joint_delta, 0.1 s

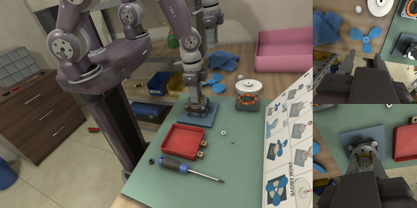R joints -26 40 19 102 0 18 27, 398 -21 105, 0 0 -100, -2 -100 0, 38. L joints 8 14 30 102 0 33 -9, 412 237 218, 1 0 -100, -1 -100 0, 52. Torso joints 801. Base. Camera 584 -545 497, -49 66 -57, 87 43 -24

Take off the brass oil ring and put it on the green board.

R501501500500502499498462 L523415493571497528479500 B500500500
